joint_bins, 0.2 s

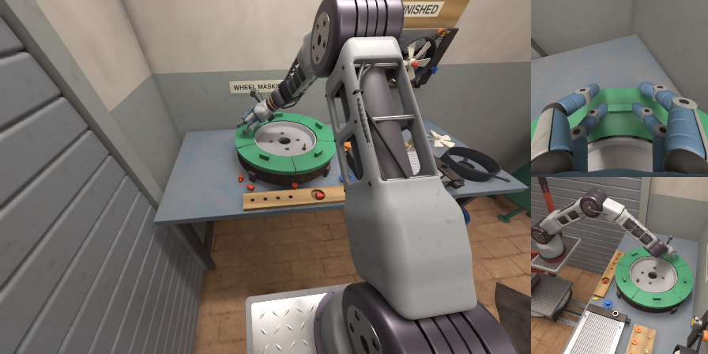R joints -1 50 77 64 53 -21, 1031 192 141, 25 73 -64, 95 -33 0, 56, tips 18 -36 147, 18 36 146, -18 25 151, -18 -25 151. Torso joints 379. Base. Camera 303 181 551, 69 -8 -72, -11 -99 0

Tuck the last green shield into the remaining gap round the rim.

128 128 128 128 128 128 113 128 128 128 128 128 128 128 153 132 128 103 132 128 128 128 128
